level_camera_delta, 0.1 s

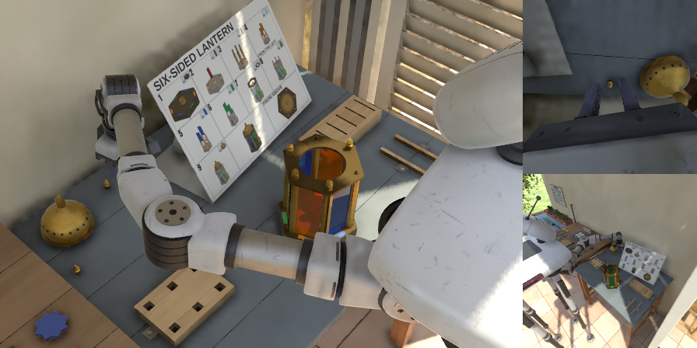R -288 1031 1004, -15 99 7, -40 1 -92, 32. Base. Camera 1123, 1 72 69, 100 -1 0

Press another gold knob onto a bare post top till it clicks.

R467530522501501503500
